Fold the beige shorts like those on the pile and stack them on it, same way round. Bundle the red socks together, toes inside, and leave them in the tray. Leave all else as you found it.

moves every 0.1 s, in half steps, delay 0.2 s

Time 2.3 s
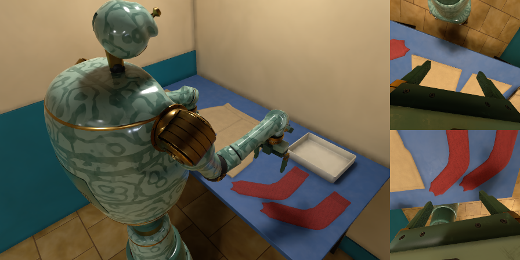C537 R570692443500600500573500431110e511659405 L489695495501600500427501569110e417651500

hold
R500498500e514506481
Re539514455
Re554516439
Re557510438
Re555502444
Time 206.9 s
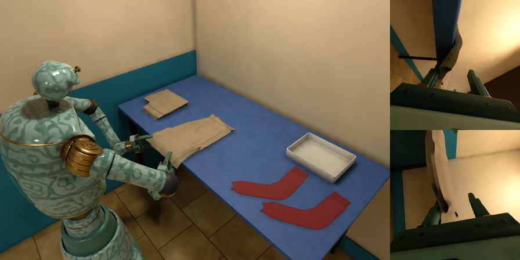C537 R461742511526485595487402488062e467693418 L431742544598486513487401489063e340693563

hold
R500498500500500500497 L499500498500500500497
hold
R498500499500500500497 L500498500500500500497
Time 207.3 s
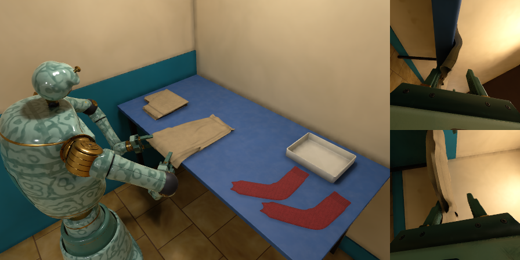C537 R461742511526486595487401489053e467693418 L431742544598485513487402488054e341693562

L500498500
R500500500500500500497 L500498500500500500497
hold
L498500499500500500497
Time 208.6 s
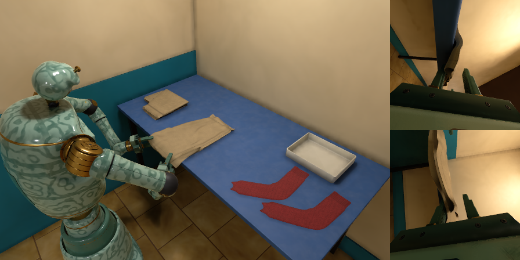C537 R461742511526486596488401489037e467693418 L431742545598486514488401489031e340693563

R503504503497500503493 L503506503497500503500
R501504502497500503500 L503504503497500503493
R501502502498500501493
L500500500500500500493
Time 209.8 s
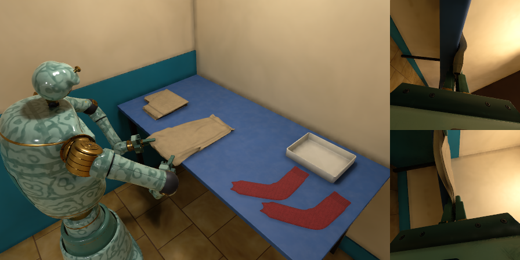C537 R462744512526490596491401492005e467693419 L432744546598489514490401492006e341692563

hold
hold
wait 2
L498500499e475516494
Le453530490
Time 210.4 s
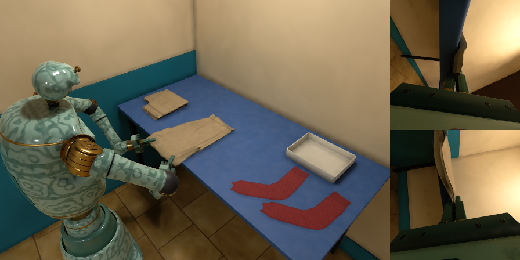C537 R462744512526490596491401492005e467693419 L432743546598489514490401492005e341692563

Le446534486
Le450534480
Le451534477
L498500499e454534473
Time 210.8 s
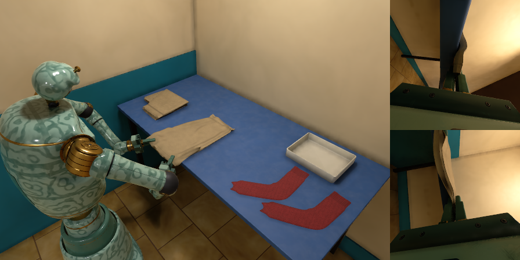C537 R462744512526490596491401492005e467693419 L432744545598489514490401492005e334697561

Le457534470
Le460534467
Le461534463
Le466532460
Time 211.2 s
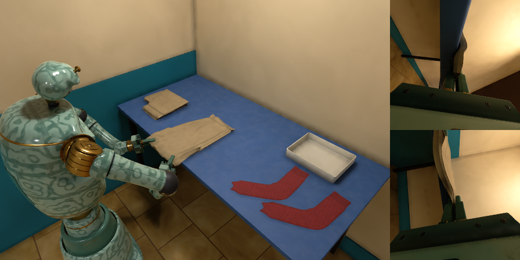C537 R462744512526490596491401492005e467693419 L432744545598489514490401492005e322706554

Le469530457
L498500499e474530454
Re496508486 Le481522467
Re490522465
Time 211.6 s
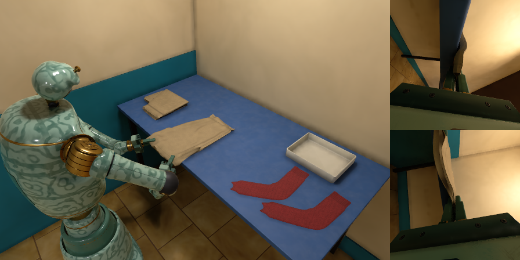C537 R462744512526490596491401492005e467693419 L432743545598489514490401492005e316712545

Re483530453
Re477534451
Re472534454
R498498499e469534457 L498500499499500502500
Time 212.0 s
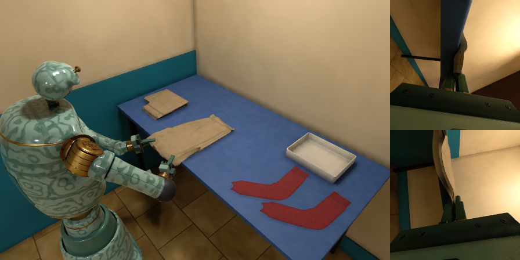C537 R462744512527490596491401492005e464698411 L432744546598489514490401492005e315714543

Re468534461
Re465534464
Re460534467 L500498500
Re457532470
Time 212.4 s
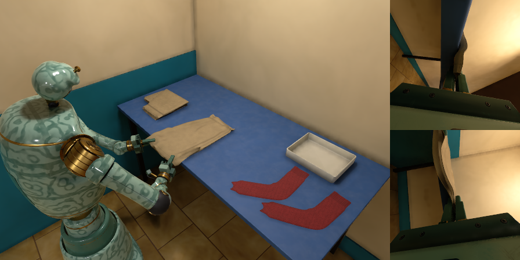C537 R462744512526490596491401492005e459703404 L432744546598490514491401492005e315714543

Re456532474
R501498498499502502500e459528477 L500498500
R502494499496502507500e477514480 L499494502494500505500
R502490501491500510500 L499490502491500510500
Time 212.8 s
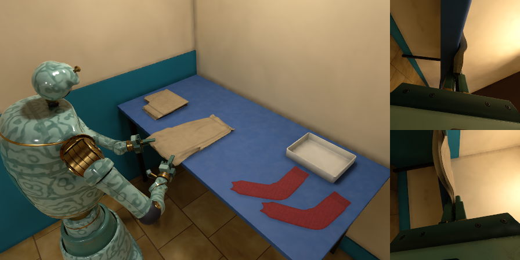C537 R462744512527490596491401493005e448712397 L432744546598490514491401492005e315713543

R500488500488500513500 L500488500490500514500
R500488500487500515500 L500488500487500515500
R500486500486500517500 L499486502485498516500
R502484501484500518500 L501486502484498518500e483500495
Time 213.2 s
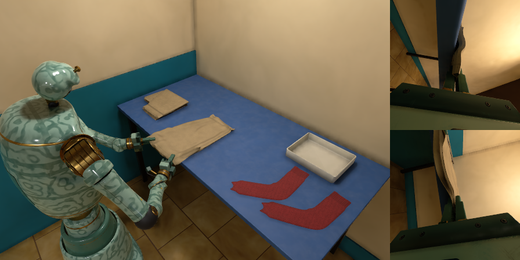C537 R462741512527500596500400500005e448711393 L432741546599500515500400500005e311713544

R502482501483500520500 L502482501483500520500
R501480502483500520500 L502480501483502520500
R501480502481500521500 L504482501481502521500
R501484502478500523500 L503484503478500523500
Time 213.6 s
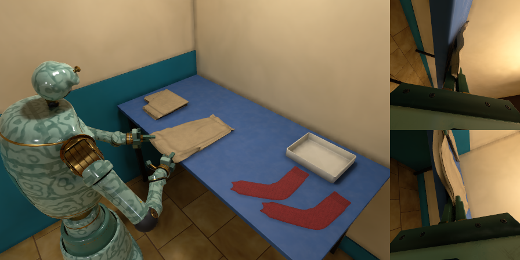C537 R463738512527515595514402511005e450709390 L433738546598514514513401512005e309710546

R502486501478500525500 L501486502478500525500
R502484501478500525500 L501484502477500527500
R504484501475500526500 L501484502477500528500
R503484503475498528500 L503484503477500528500
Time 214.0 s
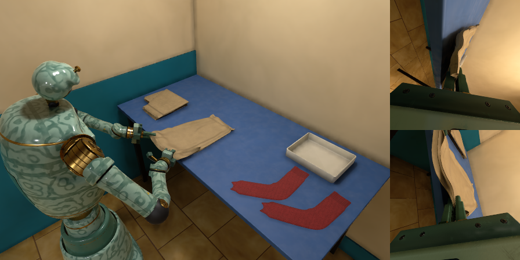C537 R463735513523530592528407523005e459701392 L433735546595530511526407524005e313702557

R505484504475498528500 L503482503475500528500
R503482503475500526500 L503482505475500526500
R505484504475500526500 L505482504475500526500
R505486504475500528500 L505484504477500527500
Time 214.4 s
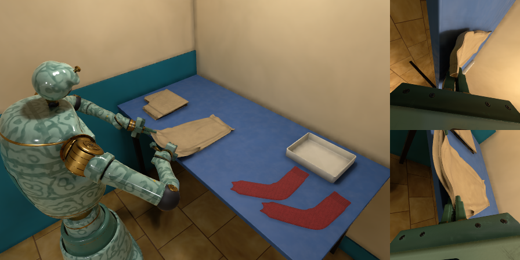C537 R464731514515549586544419538005e470688397 L434731547587549504544419539005e319688567

R505486504477500528500 L505486504477502528500
R503488503477500527500 L503488503475502526500
R503490503478500525500 L503488503476500524500
R501490502478500523500 L504488501478500525500
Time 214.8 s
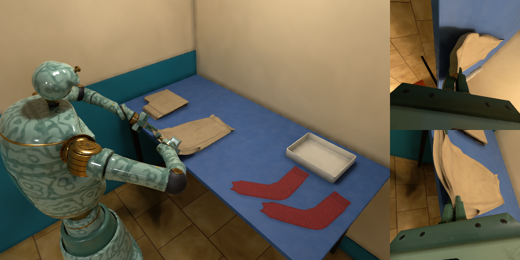C537 R465728514505564576558436550005e477674404 L435729548576564495558436550005e326676573

R504490501478500523500 L503490503480500523500
R503490503480500523500 L504490501481500521500
R503490503481500521500 L503492503482500519500
R503492503484500518500 L503492503483500520500
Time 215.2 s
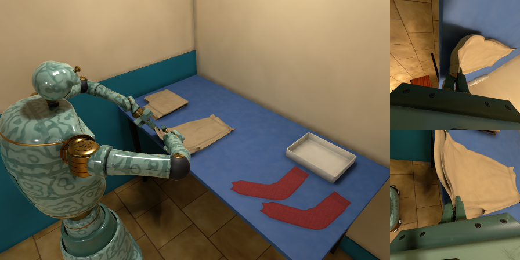C537 R466726515492576565568457559005e480661412 L436727549564575483567456559005e334663576

R503494503485500516500e501480525 L501494502484500518500
R503494503486500517500 L502494501485500516500
R502496501487500515500 L502496501487500515500
R500496500490500512500 L502494501490500512500
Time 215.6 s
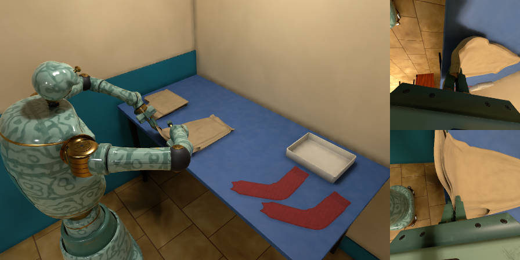C537 R467725516483580557572470563005e480657416 L437726550555580476572470563005e338661576

R500498500494500506500 L502494501494500506500
R500498500497500503500
hold
R498498499
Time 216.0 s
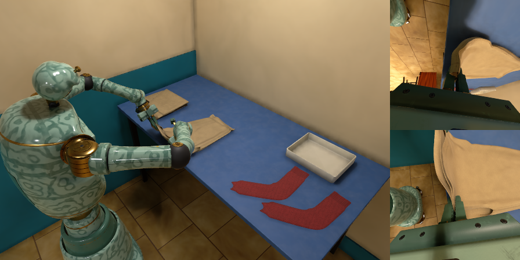C537 R468725517477582552574480564005e480657419 L438725550549582470574479565005e341660575

hold
hold
hold
hold
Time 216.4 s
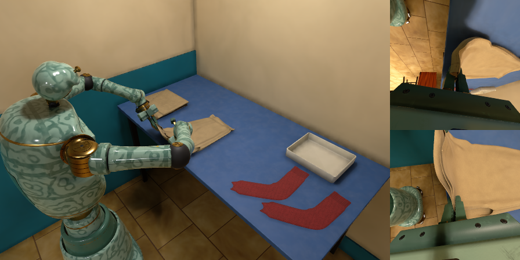C537 R468725517477582552574480564005e480657419 L438725550549582471574479565005e341660575

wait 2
B501500500
B504500500
B507500500
L500500500 B509500500
B510500500
B512500500
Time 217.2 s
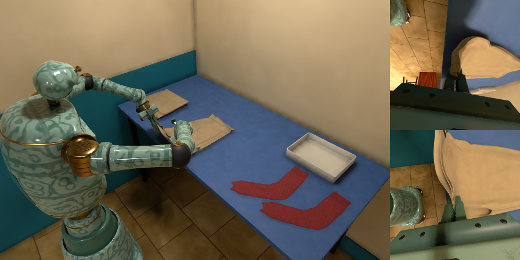C537 R469725518477582552574479564005e481657420 L439725551549582471573479565005e342660576

B515500500
B517500500
B519500500
B520500500
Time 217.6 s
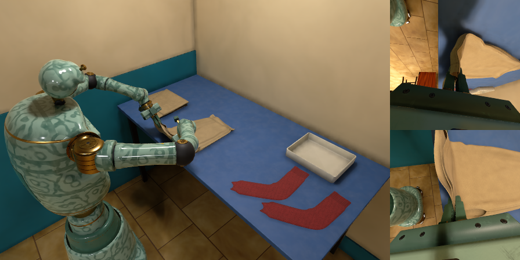C537 R473725521477582552574479564005e486657425 L443725555549582471573479565005e348660581

B522500501
B523500501
B524500500
B524500500
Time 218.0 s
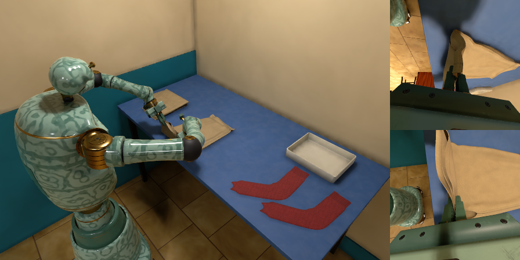C537 R479725527477582552574480564005e493657431 L450725561549582471573479565005e354660587

B525500500
B525500500
B526500500
B526500500
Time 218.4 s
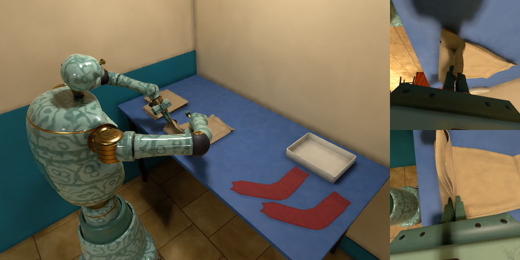C537 R487725534477582552574480564005e501657438 L457725568549582471573479565005e362660593

B525500500
B525500501
B524500501
B523500500
